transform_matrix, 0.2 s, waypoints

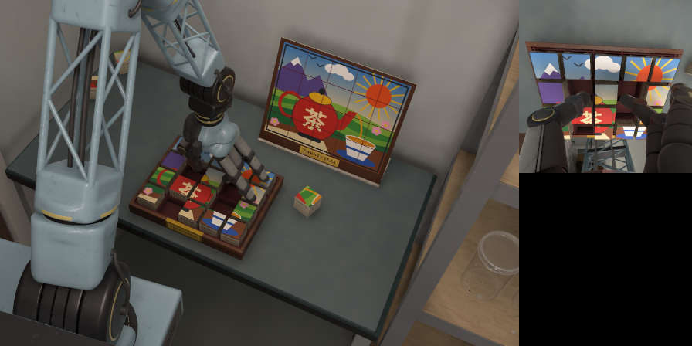R 559 -45 88, 0 -4 -100, -16 -99 4, 52, tips 0 -39 176, 30 113 166, 0 36 178, -30 110 169. Base. Camera -281 -322 1242, 60 12 -79, 27 -96 6
matrix: 0.987 -0.159 -0.001 0.559 -0.159 -0.987 -0.037 -0.045 0.004 0.036 -0.999 0.088; gripper: 0.052; thumb: 0.000 -0.039 0.176; index: 0.030 0.113 0.166; middle: 0.000 0.036 0.178; ring: -0.030 0.110 0.169
base: 0.000 0.000 0.000

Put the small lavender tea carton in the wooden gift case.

matrix: 0.974 -0.225 -0.032 0.578 -0.226 -0.973 -0.036 -0.008 -0.023 0.043 -0.999 0.103; gripper: 0.058; thumb: 0.000 -0.042 0.176; index: 0.030 0.122 0.160; middle: 0.000 0.039 0.178; ring: -0.030 0.120 0.161
